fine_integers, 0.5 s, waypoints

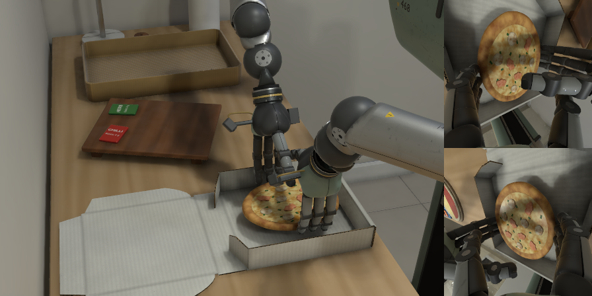R 420 54 91, 0 55 -83, 0 -83 -55, 126, tips 0 -76 145, 23 74 147, 0 72 148, -23 73 147. L 388 111 94, -1 -56 -83, 0 -83 56, 126, tips 0 76 145, 23 -72 147, 0 -71 148, -23 -74 147. Base. Camera 745 936 791, -19 -81 -56, -97 24 -1
42035,5428,9137,-25569,52,51,12610,0,-7554,14500,2303,7368,14697,0,7186,14770,-2303,7315,14733,38829,11111,9389,25464,-20,-125,12610,0,7553,14500,2303,-7183,14731,0,-7103,14755,-2303,-7403,14657,0,0,0

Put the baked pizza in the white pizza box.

41861,5890,5748,-26306,14,32,12560,0,-7528,14510,2303,7400,14684,0,6871,14876,-2303,6042,15051,38622,10811,5958,26277,-94,-115,12580,0,7576,14485,2303,-6299,15026,0,-6720,14854,-2303,-7338,14687,3,-8,3
